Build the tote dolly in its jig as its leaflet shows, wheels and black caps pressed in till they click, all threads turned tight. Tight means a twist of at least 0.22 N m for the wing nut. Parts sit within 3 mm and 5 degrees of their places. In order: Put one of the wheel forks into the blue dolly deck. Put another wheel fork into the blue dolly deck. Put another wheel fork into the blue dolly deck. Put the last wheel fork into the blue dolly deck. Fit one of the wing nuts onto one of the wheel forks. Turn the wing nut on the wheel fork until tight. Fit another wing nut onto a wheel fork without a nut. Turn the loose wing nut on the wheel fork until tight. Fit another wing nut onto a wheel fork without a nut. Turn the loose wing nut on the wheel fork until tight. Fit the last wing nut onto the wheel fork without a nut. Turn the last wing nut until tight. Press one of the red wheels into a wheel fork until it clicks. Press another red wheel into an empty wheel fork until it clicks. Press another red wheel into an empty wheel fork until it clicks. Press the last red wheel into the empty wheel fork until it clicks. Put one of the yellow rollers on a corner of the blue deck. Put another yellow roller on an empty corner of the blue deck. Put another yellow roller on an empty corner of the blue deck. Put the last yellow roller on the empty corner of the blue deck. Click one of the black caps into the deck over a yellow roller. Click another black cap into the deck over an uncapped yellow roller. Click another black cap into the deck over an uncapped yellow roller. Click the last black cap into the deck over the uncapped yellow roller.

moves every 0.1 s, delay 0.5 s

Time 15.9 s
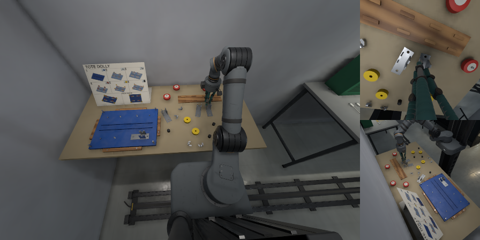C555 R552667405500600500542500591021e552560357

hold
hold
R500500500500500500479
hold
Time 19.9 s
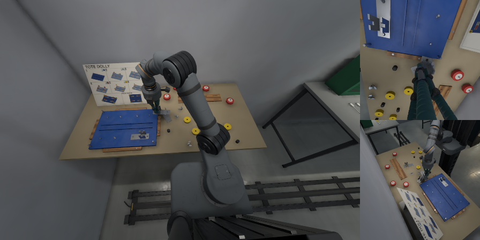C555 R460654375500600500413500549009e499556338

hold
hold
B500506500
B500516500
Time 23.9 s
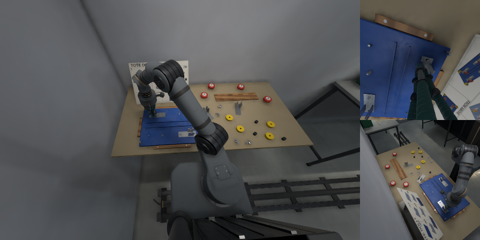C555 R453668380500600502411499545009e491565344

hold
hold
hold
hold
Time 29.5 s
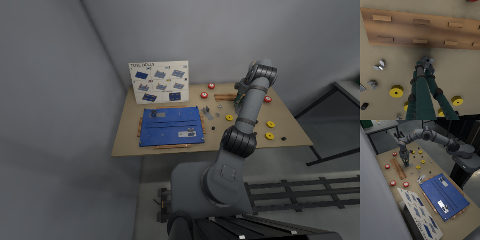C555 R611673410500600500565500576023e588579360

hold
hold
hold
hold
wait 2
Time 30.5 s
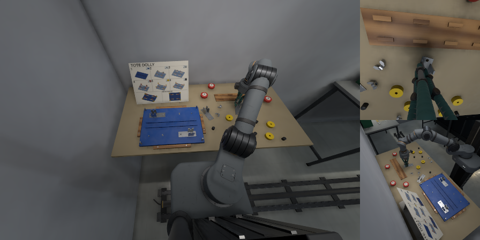C555 R611673410500600500565500576009e588579360

R476460496500509500500
R464470495499514500500
R455483494499517500500
R452493493499519500500
R452497493500519500500
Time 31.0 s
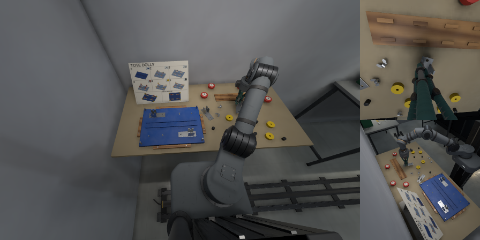C555 R611665410500600500566500575009e586573358

R452499493500519500500
R452499493499519500500
R452499493499519500500
R452499493500519500500
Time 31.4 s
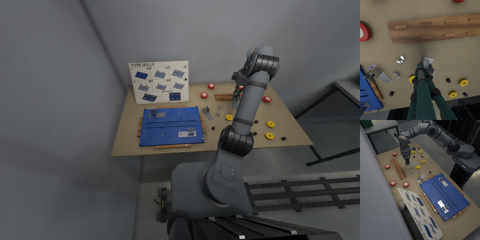C555 R592654407500600500583500555009e573562354

R452499493500518500500
R452499493499518501500
R453499494499519501500
R453500494500519500500
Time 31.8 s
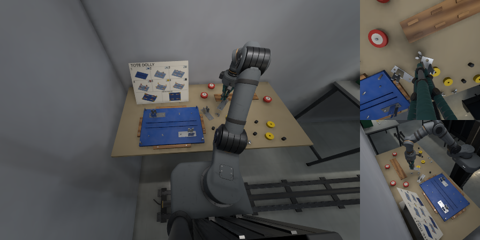C555 R573653405500600500595500532009e560556352

R453500493500519500500
R452500493500519500500
R453501493500519500500
R454504493500518500500
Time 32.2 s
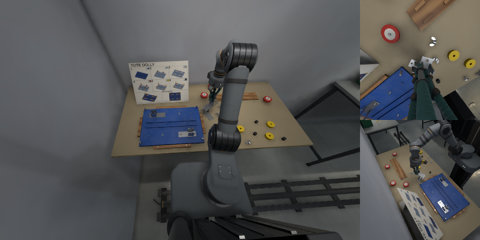C555 R552653402500600500600500505009e547552349

R461507494500515501500
R470509496500512501500
R484506498500507501500
R495502499
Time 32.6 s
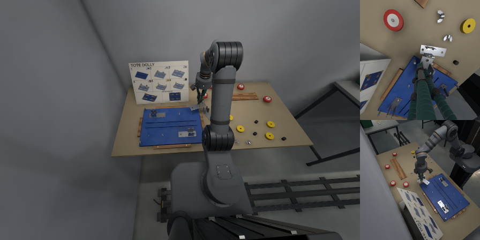C555 R529654398500600500596500472009e533551347

hold
hold
R500499500
hold
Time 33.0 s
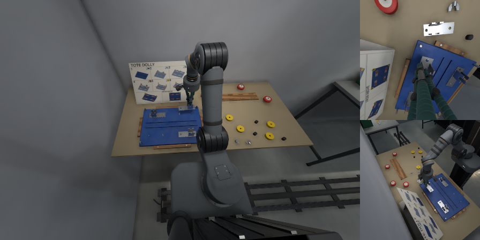C555 R516657396500600500590500456009e525552348

R500503496499500500500
R501510488498501500500
R501514487498501500500
R500512493
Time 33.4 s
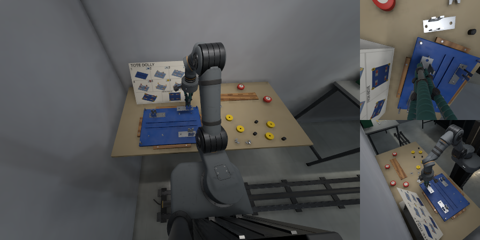C555 R516657396500600500590500455009e525552347

R500510498
R500509500
R500509500
R500508500
R500508500
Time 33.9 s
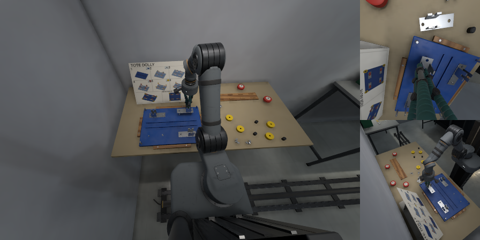C555 R516662393500600498589499455009e525553348

R499508500
R499505499
hold
hold
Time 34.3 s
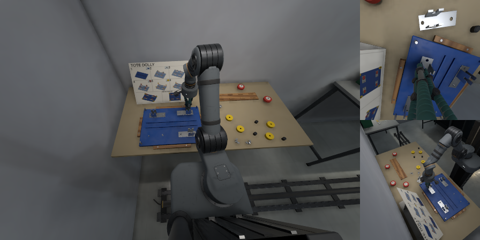C555 R516666393499600498589500455009e525554350

hold
R499501500500500501510
hold
hold
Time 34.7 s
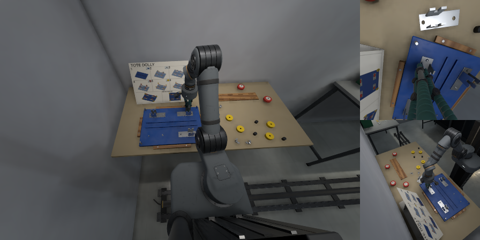C555 R516669393500600498589499455009e524555351

hold
hold
hold
hold
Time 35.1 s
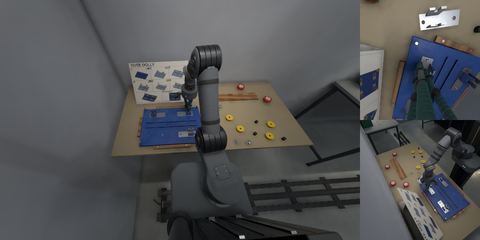C555 R516669393500600498589499455019e524555351

hold
hold
hold
R501500500
hold
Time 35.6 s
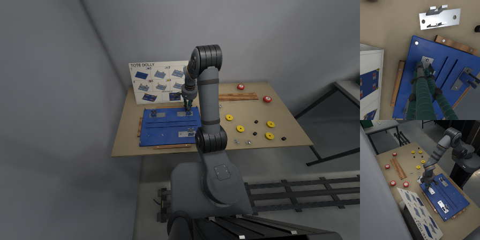C555 R516669393499600498589500455020e524555351

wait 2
R500488500
R500475500
R502465501
R506461501
R520466502499501499500
R534477502500502499503
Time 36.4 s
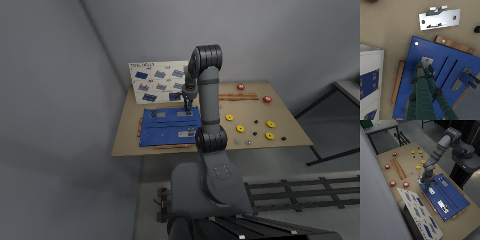C555 R516668392499600498589500455020e525554350

R543493502500503500500
R545506503500503500500
R542518503500503500500
R537524502500503500500
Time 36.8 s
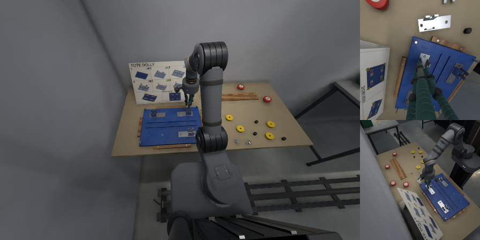C555 R518653393499600499589500455020e528549343

R529523501
R522519501501501499500
R511511501501501499500
hold
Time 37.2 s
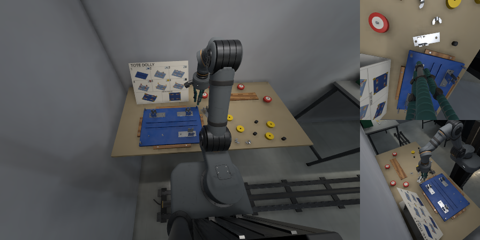C555 R536651394500600499587500451023e538549344

hold
hold
R497508497500501500500
R494516495
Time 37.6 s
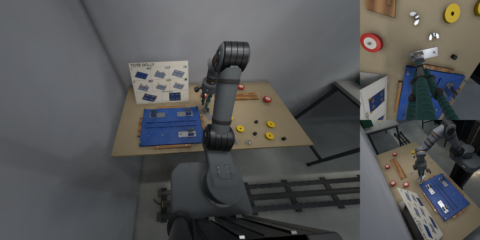C555 R548661395500600499586500449023e544552348

R495520497
R498519499
R500517499
R500513499
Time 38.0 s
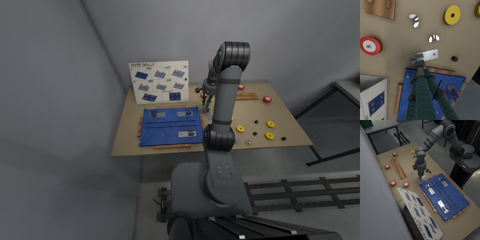C555 R548661395500600500586500448023e544552349

R500508500
R500504501
hold
hold
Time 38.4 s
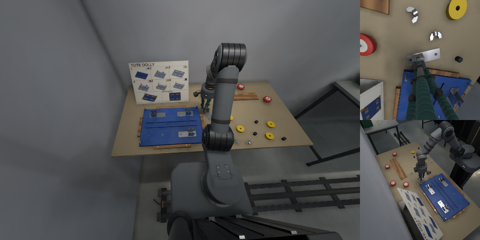C555 R546669393500600499585500448023e543555352

R499500500500500500477
hold
R500500500
hold
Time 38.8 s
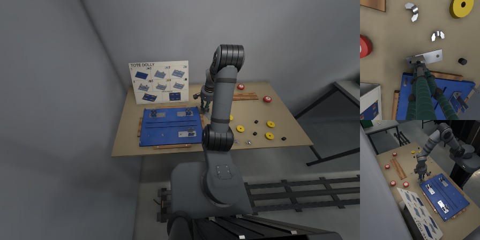C555 R546673393500600500585500448023e543556354

hold
hold
hold
hold
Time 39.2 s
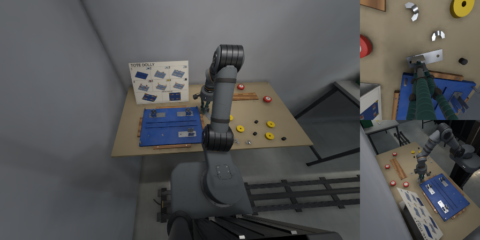C555 R546673393500600500585500448010e543556354

R500485500
R499469499
R494457496500498500500
R487453492500495500500
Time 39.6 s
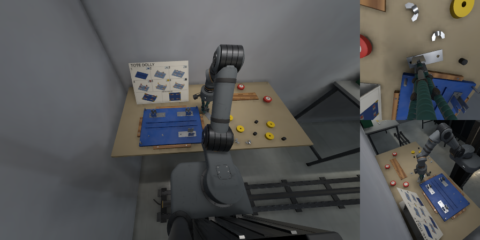C555 R546673393500600500585500448010e543556354

R473461485500491500500
R461472479499486500500
R455485474499484499500
R452493472499483500500
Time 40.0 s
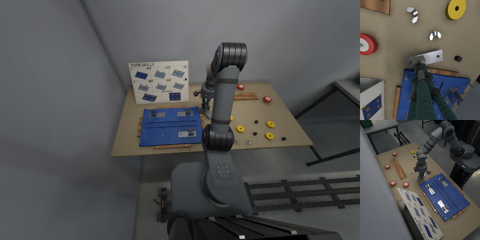C555 R544659392500600500586500449009e542551347

R451498472499482500500
R452499472499482500500
R452500472500482500500
R452500472500483501500
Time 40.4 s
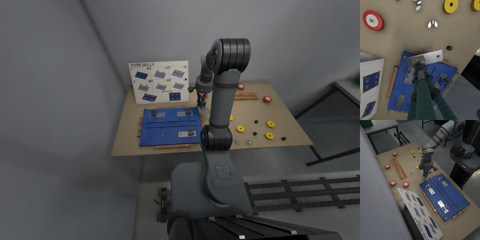C555 R528648383500600501595500468009e534544334

R452499472499483501500
R452499473499483500500
R452500473499483500500
R452500472500482500500
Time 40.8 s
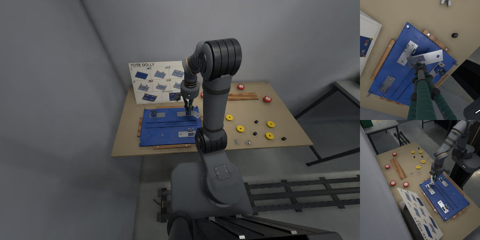C555 R509648372501600501600499492009e524541325

R452500472500482501500
R453501473500483501500
R453506473499483500500
R455511475500484500500
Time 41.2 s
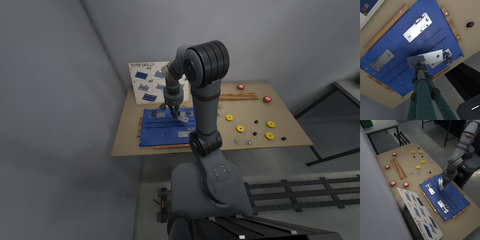C555 R488648360501600500598499518009e514541319

R466517481500488501500
R478520487500492501500
R490514494500496501500
hold
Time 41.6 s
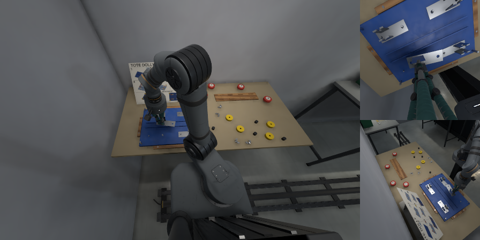C555 R467650348501600500590499543009e502542316

hold
R501499500
R500500499
R500503494
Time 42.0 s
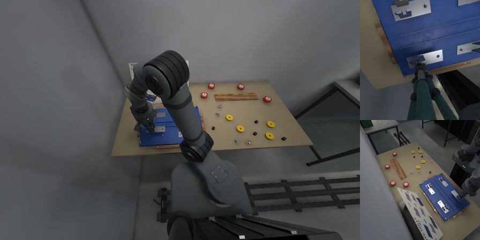C555 R457657341501600500583499555009e492545316

R500506489500500499500
R500508489
R500509493500500499500
R501509497
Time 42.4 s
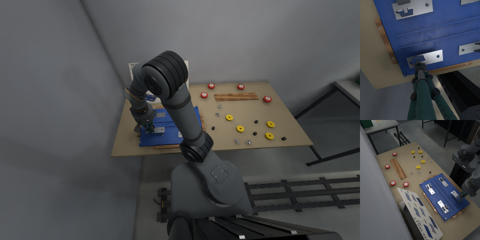C555 R457657341500600500583500555009e493545316

R501509499
R500509500
R500509500
R500509500
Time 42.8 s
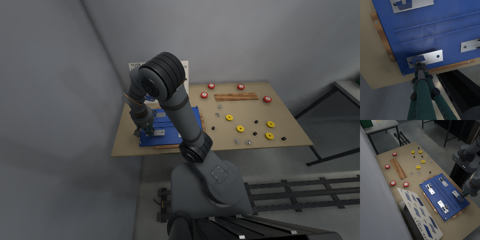C555 R456661337501600500583499555009e490545315

R500508500
R500507499
R500506499
hold
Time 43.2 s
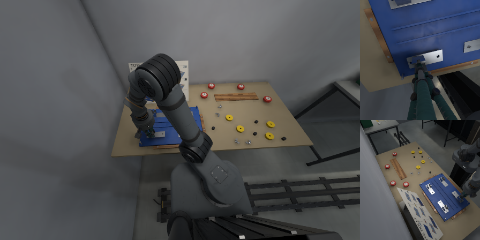C555 R457665337502600500583499555009e488547316

hold
R500502500499499499510
hold
hold
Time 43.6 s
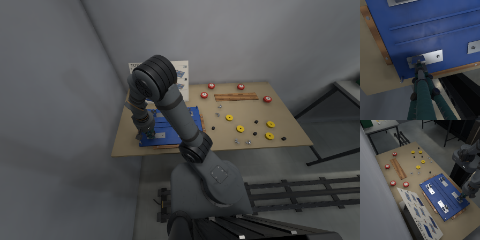C555 R456668337501600501583499555009e486548317

hold
hold
hold
R500486500
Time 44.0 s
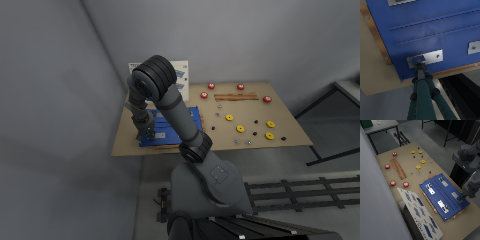C555 R456669337502600500583498556014e485548318

R501472501500501500500
R505461503500502500500
R511457508500504500533
R523467517500509500500
R535481526500514500500
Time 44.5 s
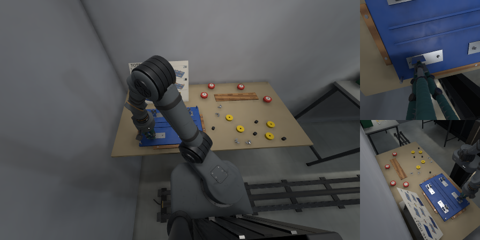C555 R457668337502600500583498556020e487547317

R542492530500516500500
R544498530500517499500
R546500527500517499500
R548500523500517499500
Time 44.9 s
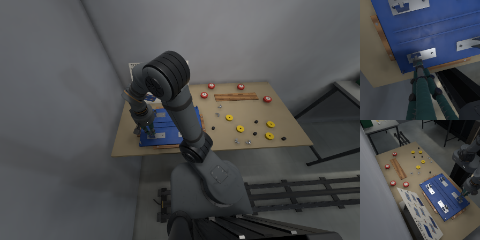C555 R460652340501600500586499552021e499542313

R549500519501517500500
R550500515501518500500
R551500510500518500500
R552500507500517499500
